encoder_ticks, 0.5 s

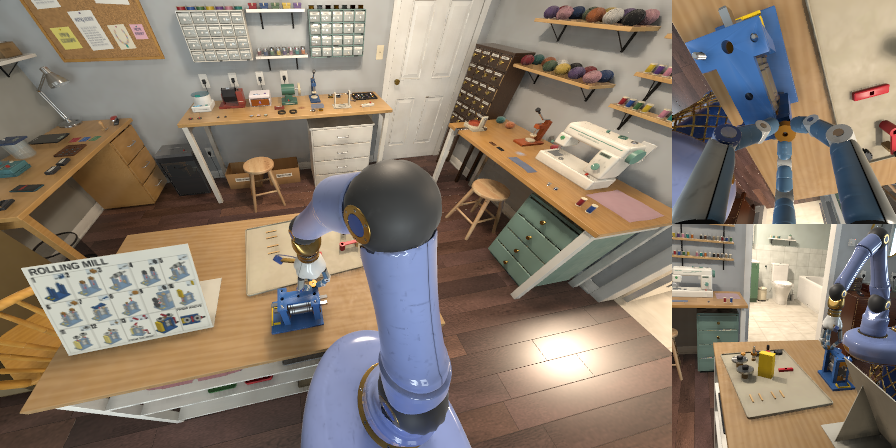R joints -23 17 2 126 0 38 71, 387 148 146, 0 0 -100, 70 -72 0, 18, tips 0 -15 146, 15 8 146, -16 10 146. Torso joints 578. Base. Camera 20 138 784, 69 -12 -72, -17 -98 0
1788,2236,2066,3478,2043,2476,2851,18,0,-15,146,15,8,146,-16,10,146,578,0,0,2048

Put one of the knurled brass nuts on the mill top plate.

1669,2239,1929,3473,2111,2485,3474,4,0,-7,142,0,5,139,-3,0,138,579,0,0,2048
